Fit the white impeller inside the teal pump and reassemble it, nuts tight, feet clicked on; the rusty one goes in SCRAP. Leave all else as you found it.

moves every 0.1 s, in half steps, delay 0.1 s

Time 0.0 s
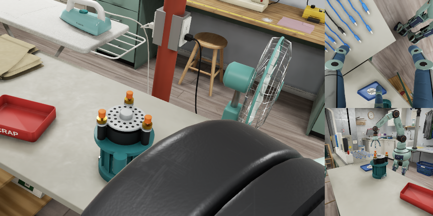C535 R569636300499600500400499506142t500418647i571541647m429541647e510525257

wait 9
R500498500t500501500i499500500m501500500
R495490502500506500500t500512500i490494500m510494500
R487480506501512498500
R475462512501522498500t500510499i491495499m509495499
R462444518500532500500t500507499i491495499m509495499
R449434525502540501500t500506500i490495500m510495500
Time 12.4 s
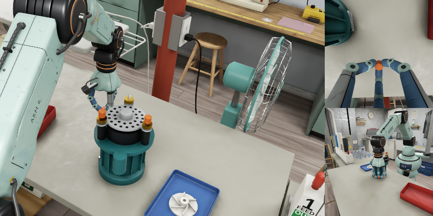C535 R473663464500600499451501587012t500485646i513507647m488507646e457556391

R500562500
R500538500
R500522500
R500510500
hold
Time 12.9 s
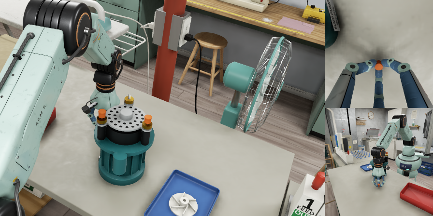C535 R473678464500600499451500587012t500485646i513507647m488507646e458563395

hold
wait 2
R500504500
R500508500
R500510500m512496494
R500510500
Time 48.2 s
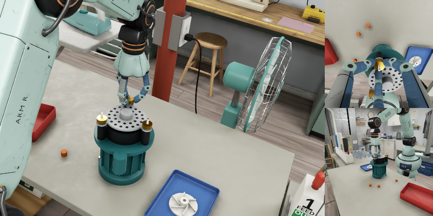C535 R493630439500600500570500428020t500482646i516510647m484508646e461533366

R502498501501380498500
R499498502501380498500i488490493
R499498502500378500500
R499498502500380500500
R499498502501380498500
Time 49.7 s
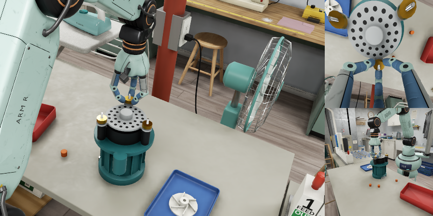C535 R493630440499600500416500555020t500482646i516509647m484508646e461533366

R498498499501380498500
R498498499501380498500
R500498500498380499500
R500498500498382499500m514498494
R500498500500388500500
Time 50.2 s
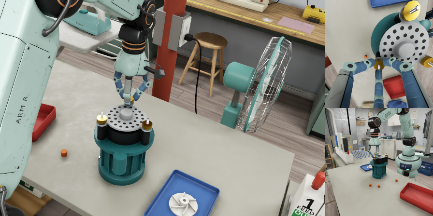C535 R493630440500600500409500459020t500482646i516509647m484509646e461533366

R501498498500430500500
R501498498500474500500
hold
hold
R501498498500514500500t500506498i490493495m510497496
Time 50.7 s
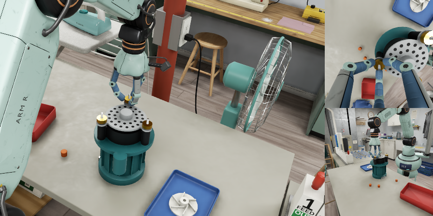C535 R493630440500600500443500418020t500482646i517509647m485510646e461533366

R501498498500532500500t500502499i497498498m503499498
R501500498502568501500t500499500i501501500m499500500
R501500498502600501500t500497500i502502500m497501500
R501498498500616500500i502502500m497501500
R500500500499618502500m498501500
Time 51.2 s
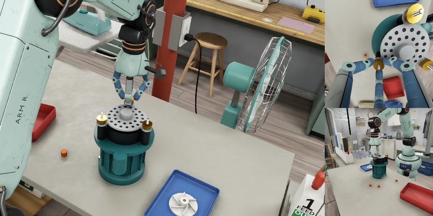C535 R493630439500600500407500463025t500479646i519510647m483511646e461533366

R499500502499620502500
R500500500500620500500i501501500
R500500500500618500500t500499500m499500500
R500500500499618502500
R500500500501618503500m499500500
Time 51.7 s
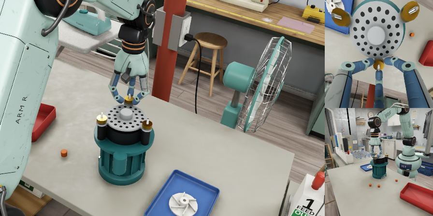C535 R493630440500600500426500567029t500478646i520511647m481511646e460533366

R500500500502620501500
R500500500500618500500
R500500500499620502500
R500500500499618502500t500499500
R500500500500618500500
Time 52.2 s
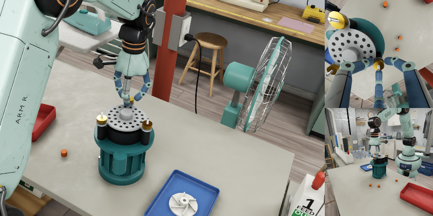C535 R493630440500600500527500596030t500478646i521511647m480511647e461533366

R500500500500618500500
R500500500502618501500
R500500500502618501500
R500500500500618500500
R500500500499618502500
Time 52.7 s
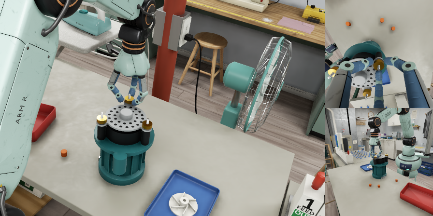C535 R493630440500600500598500519030t500477646i521511647m480511647e460533366

R500500500501618503500
R500500500502618501500
R500500500500618500500
R500500500500618500500
R500500500500618500500
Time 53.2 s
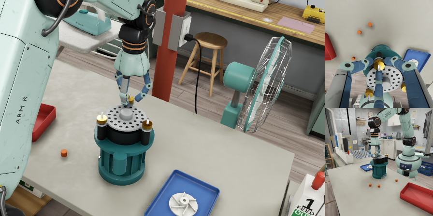C535 R493630440500600500561500421030t500477646i521511647m480511647e461533366

R500500500500618500500
R500500500500610500500
R500500500500568500500
R500500500500526500500
hold
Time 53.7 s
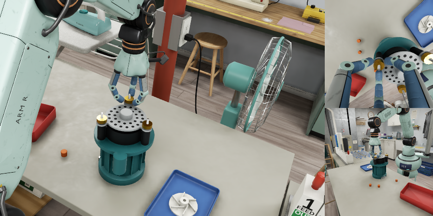C535 R493630440500600500480500402030t500477646i521511647m480511647e461533366

hold
R500500500500496500500t500504500i495497499m504498500
R500500500500494500500
R500500500500492500500t500504500i495498500m504497500
R500500500500482500500t500504500i498500500m500499500
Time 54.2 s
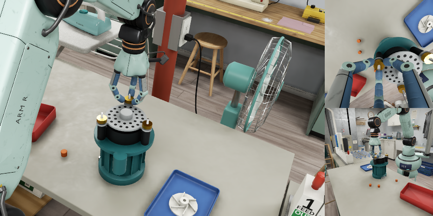C535 R493630440500600500482500402024t500480646i517510647m483510647e461533366

R500500500500442500500t500503499i496498498m505497498
R500500500500402500500t500506497i492494495m510495495
R500500500500384500500t500508496i488491493m515494493
R500500500500382500500t500508496i489492494m514495493
R500500500500382500500
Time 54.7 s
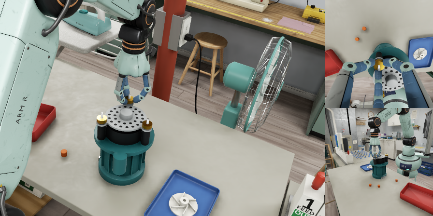C535 R493630440500600500553500415020t500482646i516510646m483508646e461533366

R500500500501380498500i489492494m513496494
R500500500501378498500
R499500502500380500500m513497494
R499500502498382499500
R499500502498380499500
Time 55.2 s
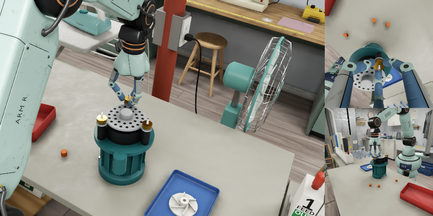C535 R493630439500600500600500509020t500482646i516509646m484508646e461533366

R499500502500380500500
R499500502500380500500
R499500502501380498500
R499500502500380500500
R499500502498380499500
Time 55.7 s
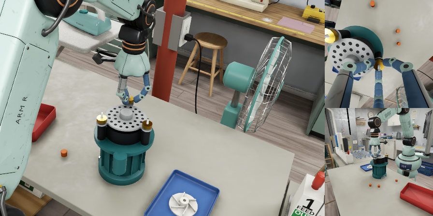C535 R493630439500600500545500589020t500482646i516509646m484508646e461533366

R499500502499378497500i490491494m514498494
R497500501501380498500
R498500499500382500500
R498500499498380499500
R498500499498380499500
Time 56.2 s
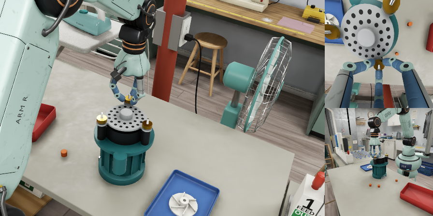C535 R493630440500600500440500580020t500481646i517508646m485509646e461533366

R498500499500380500500i488493494
R498500499500380500500
R498500499501382498500
R500500500501380498500
R501500498498378499500
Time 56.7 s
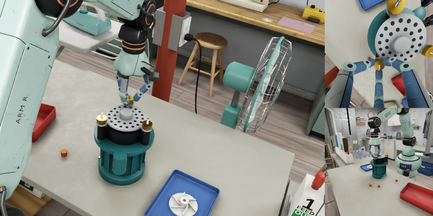C535 R493630440500600500405500469020t500481646i517508646m485509646e461533366

R500500500498388499500
R500500500500430500500
hold
R501500498500496500500
hold
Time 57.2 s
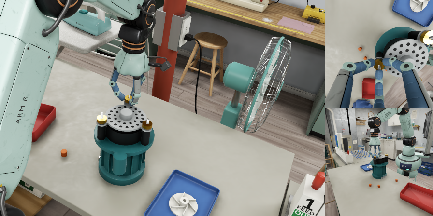C535 R493630440500600500442500418020t500482646i517509646m485509646e461533366

hold
R501500498500514500500t500506498i491495496m509497497
R500500500500532500500t500502499i497498499m503499499
R500500500500568500500t500499500i501501500m499500500
R501500498502602501500t500497500i502502500m497502500
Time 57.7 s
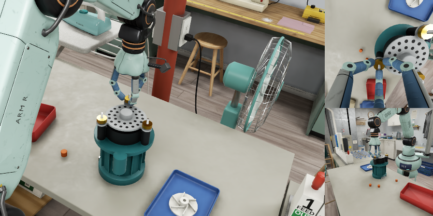C535 R493630440500600500429500429022t500481646i518509646m485510646e461533366

R501500498502616501500
R500500500500618500500
R499500502499618502500
R499500502499620502500
R500500500500618500500i501501500m499500500
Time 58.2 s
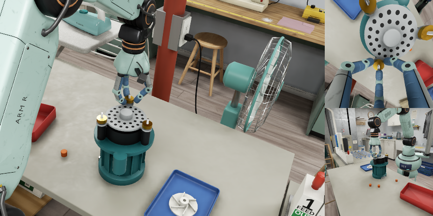C535 R493630440500600500404500529027t500478646i519510646m482512646e461533366

R500500500500618500500
R500500500502620501500t500499500m498500500
R500500500502618501500
R500500500499620502500
R500500500499618502500
